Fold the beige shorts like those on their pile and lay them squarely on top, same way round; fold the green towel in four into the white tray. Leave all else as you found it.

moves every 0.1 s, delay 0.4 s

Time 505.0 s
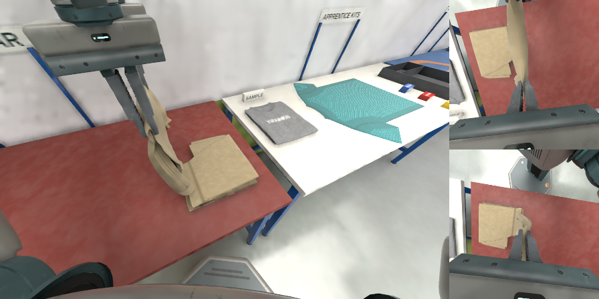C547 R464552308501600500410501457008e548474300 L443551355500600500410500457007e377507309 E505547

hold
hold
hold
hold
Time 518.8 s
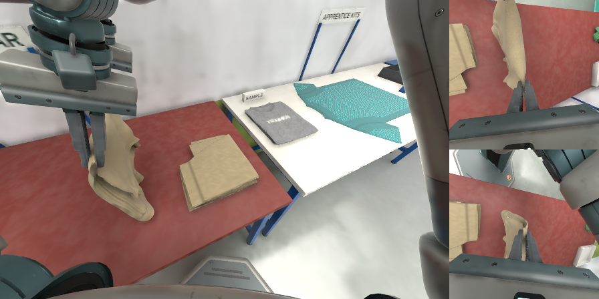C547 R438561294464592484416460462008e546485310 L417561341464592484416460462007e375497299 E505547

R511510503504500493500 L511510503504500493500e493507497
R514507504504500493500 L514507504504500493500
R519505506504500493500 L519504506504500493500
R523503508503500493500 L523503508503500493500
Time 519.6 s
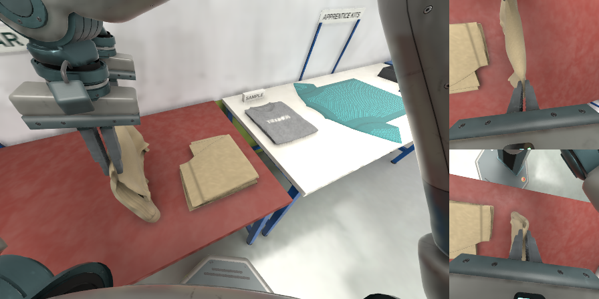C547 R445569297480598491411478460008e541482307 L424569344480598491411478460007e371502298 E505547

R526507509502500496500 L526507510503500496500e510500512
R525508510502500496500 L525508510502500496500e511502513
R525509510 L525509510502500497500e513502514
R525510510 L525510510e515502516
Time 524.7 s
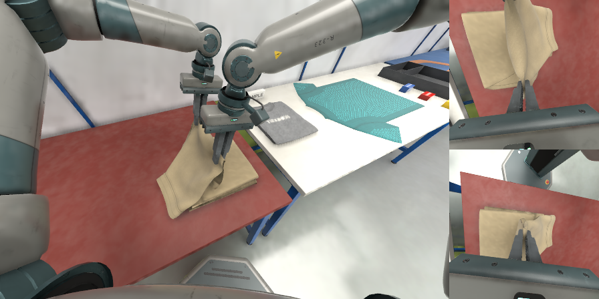C547 R499592322480598491411478460008e591496315 L478592368480598491411478460007e420506332 E505547

R520513507498500505500 L520513507498500504500
R520514507498500505500 L519514507498500505500
R519515507498500505500 L519515507498500506500
R518516507498500506500e526523498 L518516507498501506500
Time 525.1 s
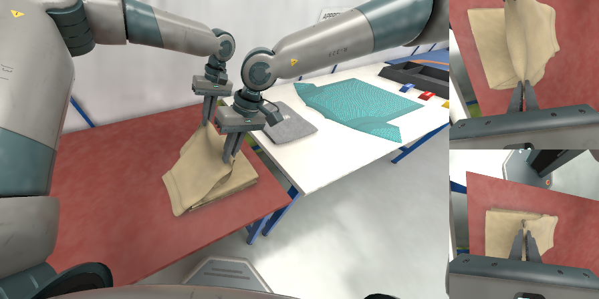C547 R506596325476597489412474460008e600502315 L485596372476596489412474460007e431509335 E505547

R517517507497501506500e525525498 L517516506498501506500
R516517506497501506500 L515517506498500506500
R515517505498500505500 L515517505498500505500
R514517506498500505500 L514517505498500505500
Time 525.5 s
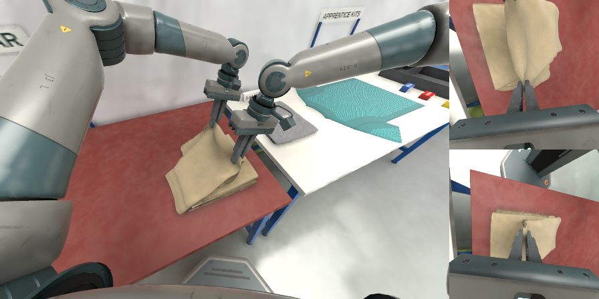C547 R512601328470594486414467461008e610510315 L491601374470594486414467461007e443515339 E505547

R512516505498500505500 L512517505499500505500e534522503
R511517505498500504500 L511517505499500505500e532521501
R510516504499500504500 L510516504499500504500
R509515503499500503500 L508515503499501503500
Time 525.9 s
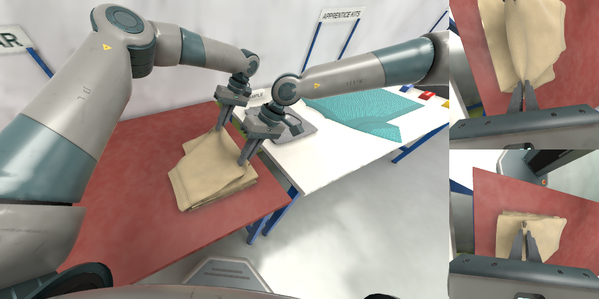C547 R518608330464592483417460462008e618519314 L497608377464592483416460463007e454522340 E505547

R507514502499501503500 L506514502499501503500
R505513502499500503500 L505513502
R504513502 L505512501499500502500
R503511501499500502500 L503511500
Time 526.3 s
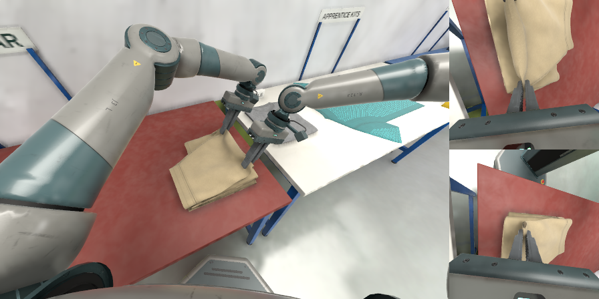C547 R522614332459589481419455463008e623527313 L501614379459589481419455463007e464529341 E505547

R502507500
L500503499
hold
L499500499500500500500
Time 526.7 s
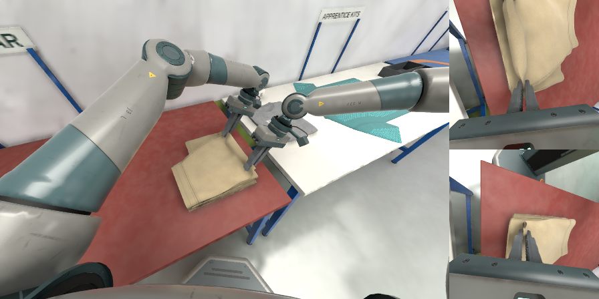C547 R524619333456588480420452464008e626532312 L503619379456588480420452464007e469535341 E505547

hold
hold
R500499500 L501500500
R500499501 L502500501
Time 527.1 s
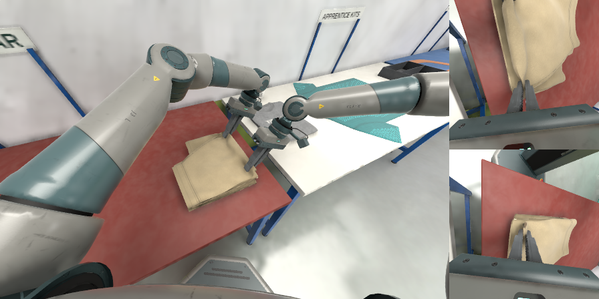C547 R524620333455587480420451464008e626533312 L503619380456587480420452464007e469536341 E505547

R501499501 L504499503
R502498502 L506499503
R503498502 L506499503
R502498502 L505499503
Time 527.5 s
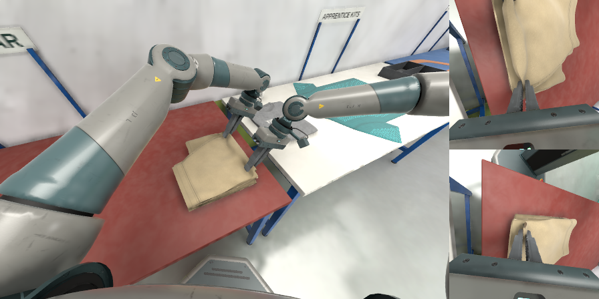C547 R524620334456587480420451464008e627533312 L503619380455587480420451464007e470536341 E505547

L503499502
R500499500
hold
hold
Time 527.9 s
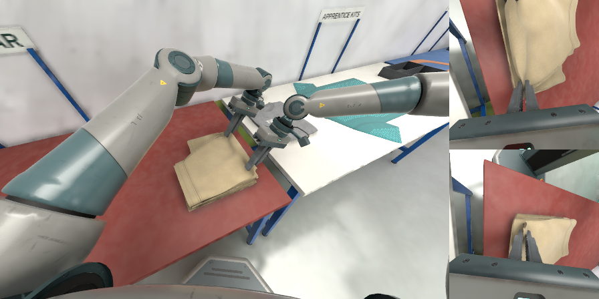C547 R525619334456587480420451464008e627533312 L505619381455587480420451464007e473538340 E505547

hold
hold
R498500500
R497500500
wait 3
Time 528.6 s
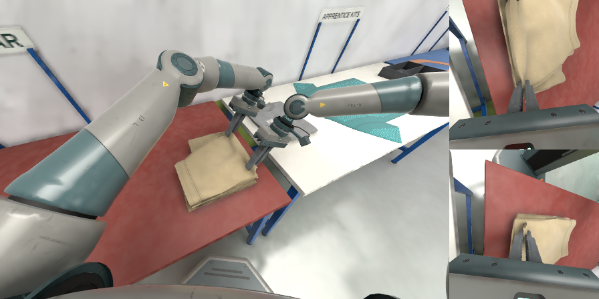C547 R525619335456587480420451464008e627533312 L506619382455587480420451464007e474538340 E505547

R499499499500500500518 L499499499500500500519
hold
hold
hold
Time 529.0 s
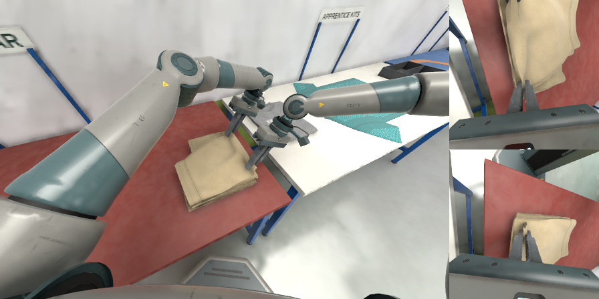C547 R525619335456587480420451464008e627533312 L506619382455587480420451464007e474538340 E505547

hold
hold
hold
hold
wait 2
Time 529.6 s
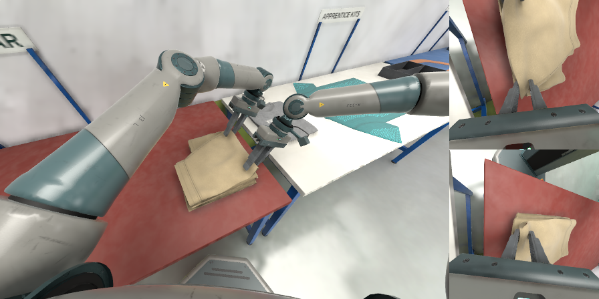C547 R525619335456587480420451464026e627533312 L506619382455587480420451464026e474538340 E505547

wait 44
R500499499
R503496500501500498500 L502496500501500498500
R506493502502500497500 L506493502502500497500
R509489504502500496500 L510488503502499495500
R511487505502500495500 L511486504503499495500
R513484505503500493500 L512483505503499493500e503490498
R514481506504500492500 L513482506504500492500
R513479505504500491500 L513479505504500491500
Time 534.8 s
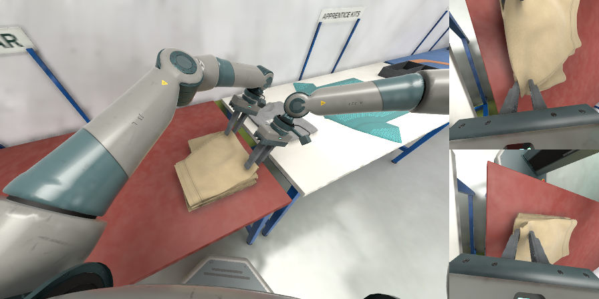C547 R527618335458589481419454463026e627531311 L508617382458589481419454464026e474537340 E505547

R511478504504500491500 L511478504504500491500
R508478502504498491500 L507477502504498492500
R504477501504496492500e488476499 L503477501504496493500
R502477499504494493500 L501477499504494493500
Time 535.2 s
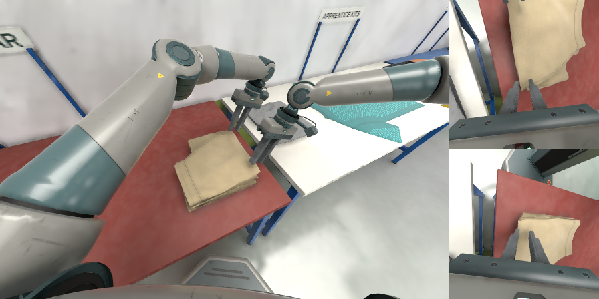C547 R532612338466593485416463462026e626524309 L513611385466593485416463461026e473532339 E505547

R501477497504493494500 L498477498504493493500
R500478496504493494500 L497478498504493494500
R500479495504493494500 L495478497504494494500e481481498
R498480495504494495500 L494480497504494495500e481482497
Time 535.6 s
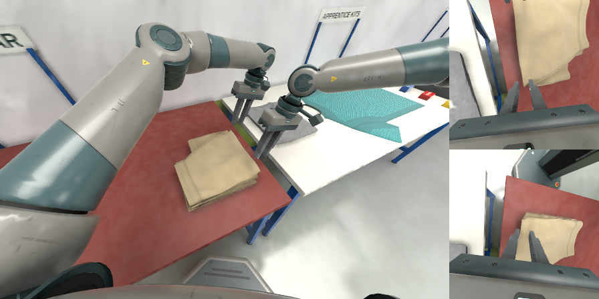C547 R534604339475596489414473457026e623515308 L515604386475596488414472456026e467525339 E505547

R498482494504495495500 L492482496504495495500
R497484494503495496500 L492484495503495496500
R497487495502496496500 L492487495502496497500
R497492496 L494491497
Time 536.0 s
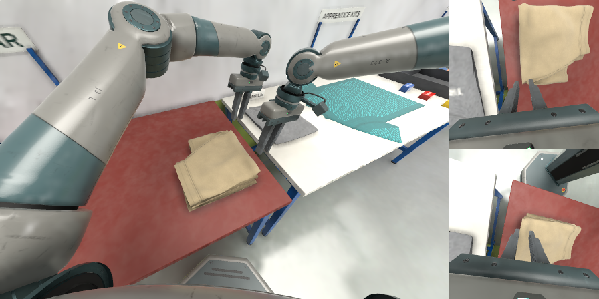C547 R535597337483598492416481449026e620508307 L514596385483598492416481449026e459517338 E505547

L497496498500499499500
hold
hold
hold
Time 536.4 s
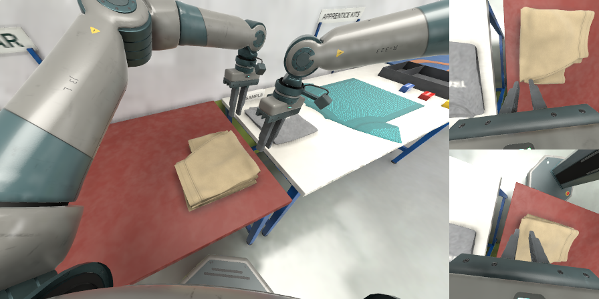C547 R534592336487599494418486444026e618504306 L512592384487599494418486444026e453513337 E505547

hold
hold
L498499499
L497499499
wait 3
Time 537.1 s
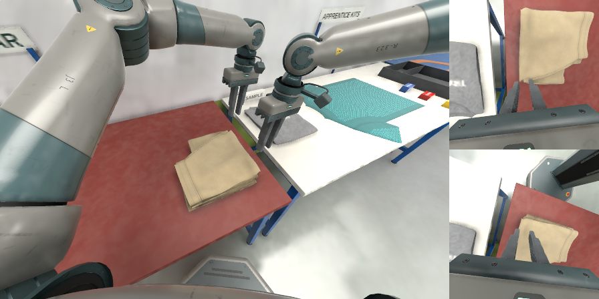C547 R534592336488599494418486444026e617504306 L512592384487599494419486444026e452513337 E505547

hold
B499502501
B498506502
B497510502
B496514503
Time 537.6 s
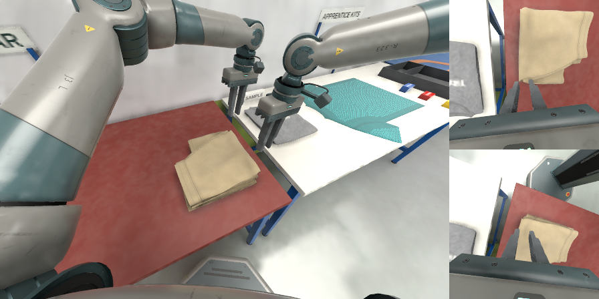C547 R534592336488599494418486444026e617504306 L511592384487599494418486444026e452513337 E505547

B494518505
B492522506
B491526507
B490529508
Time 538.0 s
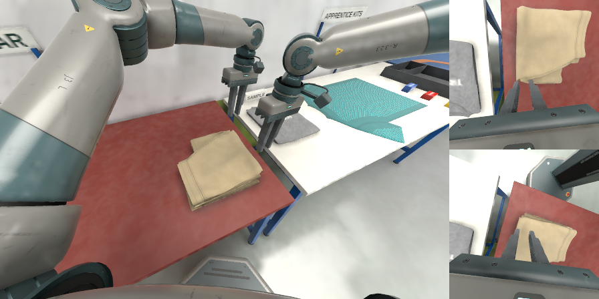C547 R534592336487599494418486444026e617504306 L511592384487599494419486444026e451513337 E505547

B489533509
B488536510
B486540511
B485543512
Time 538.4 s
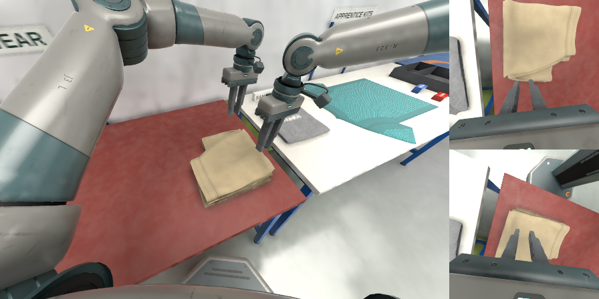C547 R534592336488599494418486444026e617504306 L511592384487599494419486444026e451513337 E505547

B484547513
B483550514
B482552514
B481555515
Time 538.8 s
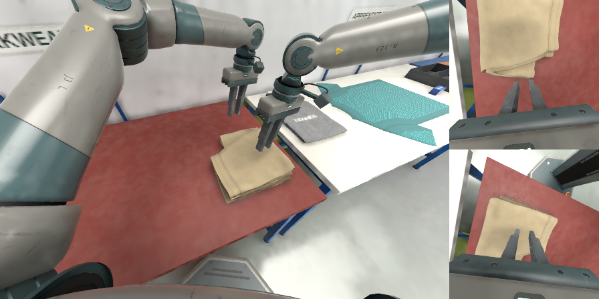C547 R534592336488599494418486444026e617504306 L511592384487599494419486444026e451513337 E505547

B480557516
B479559516
B478562517
B478564517
